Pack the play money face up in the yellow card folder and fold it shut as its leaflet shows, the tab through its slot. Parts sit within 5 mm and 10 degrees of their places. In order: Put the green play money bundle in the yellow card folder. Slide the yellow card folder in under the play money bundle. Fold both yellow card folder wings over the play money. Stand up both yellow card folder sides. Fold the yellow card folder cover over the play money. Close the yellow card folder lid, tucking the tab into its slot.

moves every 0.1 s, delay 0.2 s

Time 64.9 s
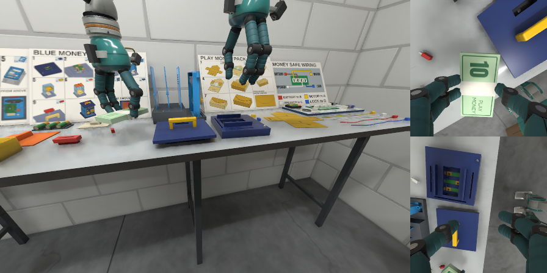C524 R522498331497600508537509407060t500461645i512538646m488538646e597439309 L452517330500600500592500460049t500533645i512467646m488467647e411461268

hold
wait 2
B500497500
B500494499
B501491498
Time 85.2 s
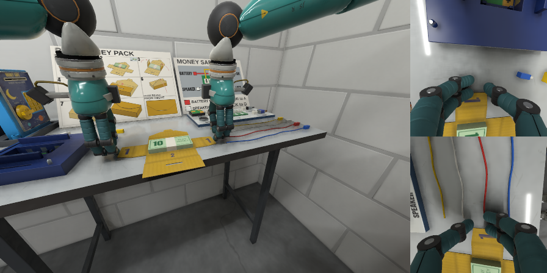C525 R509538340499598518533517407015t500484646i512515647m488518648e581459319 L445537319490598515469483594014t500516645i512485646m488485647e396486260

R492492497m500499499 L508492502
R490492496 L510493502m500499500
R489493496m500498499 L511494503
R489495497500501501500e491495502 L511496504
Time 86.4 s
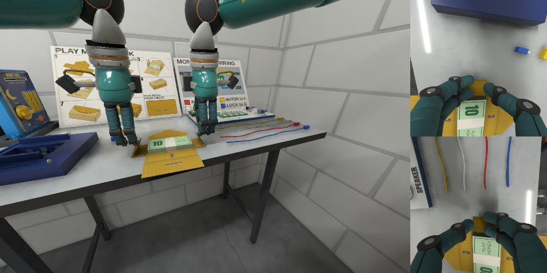C525 R499534336498598518532518407014t500484646i512515647m488515647e572457321 L456534322491598515469483594014t500516645i512485646m488484647e403484266

R505503502 L495503499
R513498505 L486499496
R516500505 L484500495m500500501
R513506504 L487505495m500501500
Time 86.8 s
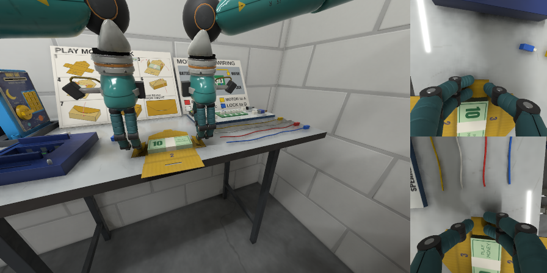C525 R499536336498598518532518407014t500484646i512515647m488515647e571459321 L456536322491598515469483594014t500516645i512485646m488484647e404486267

R509509503 L491508497
R504508502 L496509499
R499505500 L500506500
R497502499 L503502501
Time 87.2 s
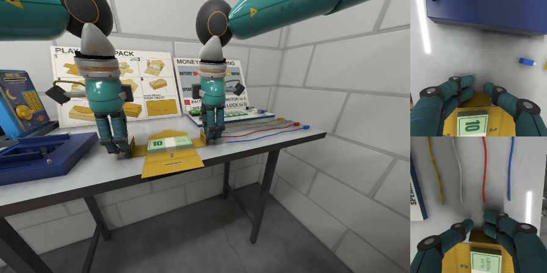C525 R504539338498598518532518407014t500484646i512515647m488515647e576460320 L451538320491598515469483594014t500516645i512485646m488484647e400486263

R496501499m500501500 L505501502
R496501499 L505500502
R496499499m500502500 L503498501
R497496499 L501496501
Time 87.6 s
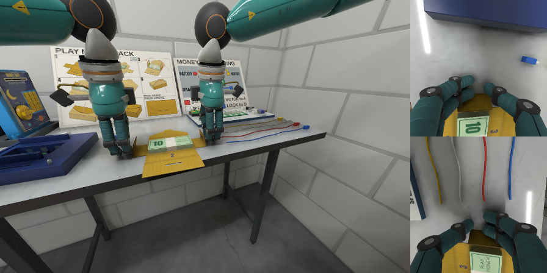C524 R503539338498598518532518407013t500484646i512515647m488514646e575460321 L452539321491598515469483594013t500516645i512485646m488486646e400487264

R497494499 L502494501
R497493498 L503493501m500499500
R496492498 L504492501
R494492498 L505492501
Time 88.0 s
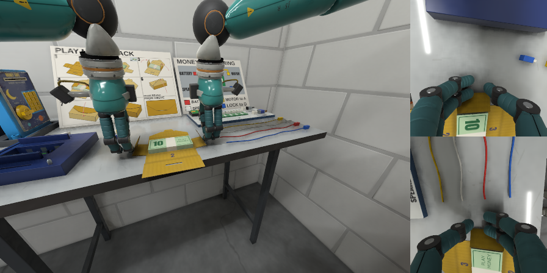C525 R502538338498598518532518407014t500484646i512515647m488515646e575460321 L452537321490598515469483594014t500516645i512485646m488485647e401486264

R493492497m500501501 L507492502
R491492496 L509492503
R489493496 L511493504m500498501
R488495496m500502501e489496502 L512495504
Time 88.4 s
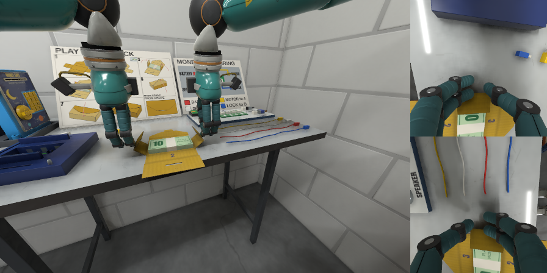C524 R500534337498598518532518407014t500484646i512515647m488514646e574458321 L454534321491598515470483594013t500516645i512485646m488486646e402485266

R487497496e487497502 L512497504
R488499496m500503501e487500502 L511499504
R492500497e493500501 L507500503
hold
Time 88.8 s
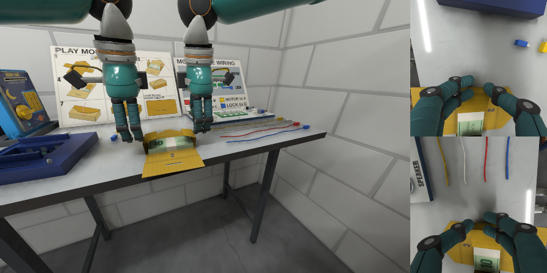C525 R495532335498598518532518407014t500484646i512515647m488514646e570457321 L459532323491598515469483594014t500516645i512485646m488485647e406483268

hold
hold
hold
R510493506 L489495497500501500500
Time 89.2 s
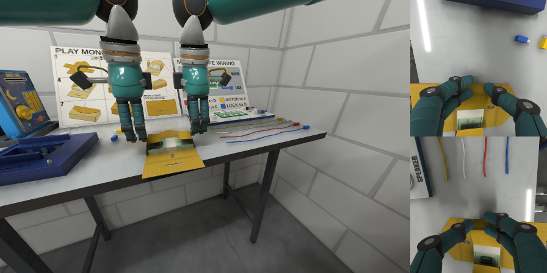C525 R494532335498598518532518407014t500484646i512515647m488516647e568457322 L460532324491598515469483594014t500516645i512485646m488484647e407483269

R517485510499498500500t500496500i500504500m500504500 L480491493500505499500
R506481507498486502500t500488500i500512500m500512500 L488490484501517499500m500501500
R490483500496473503500t500480500i500520500m500519500 L503493475501530499500
R483490498494464503500t500475500i500525500m500524500 L512495472500536499500
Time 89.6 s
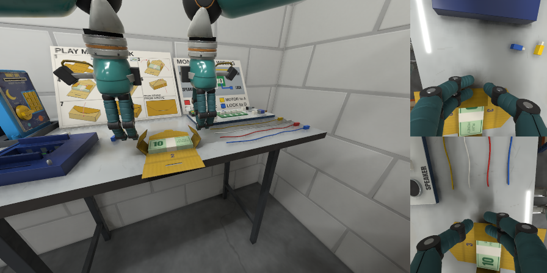C525 R498528337497599517535517408018t500482646i512517647m488518647e572455321 L455530321493598516475483595014t500516645i512485646m488484647e403482267

R481496498492460503500t500473499i500528499m500527499 L515497472499538499500
R481499499492458502500t500472499i500529499m500528499 L518501473499538499500
R481499499492457501500t500472500i500524500m500524500 L521504475499537498500
R480500498491457500500t500476500i500520500m500525499e471508504 L523507476499537498500
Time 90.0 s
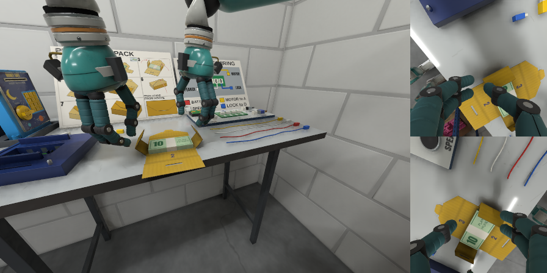C525 R491524336487599502577512437074t500454646i512545647m488545647e572456321 L461528310503598517527482595014t500516645i512485646m488485647e396482262

R480500498491457499500t500484499 L525509476498537499500
R480499498492457498500t500493499i500510499m500509499 L526510476498537499500
R481500497493459496500 L526509477498536499500
R483500498495465496500t500499500 L522508481499531499500
